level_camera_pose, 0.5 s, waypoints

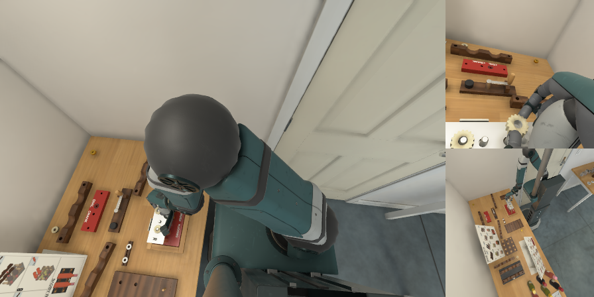R -225 729 117, -19 94 -27, -79 1 62, 10, tips 18 29 107, 18 63 108, 6 45 63. Base. Head 4 64. Camera 929, 0 90 44, 100 0 0
R444682279481594473421501562010t500500500i500500500m500500500 B500500500 E500500

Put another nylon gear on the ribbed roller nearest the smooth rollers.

R444689279481594473421501562000t500504498i501493497
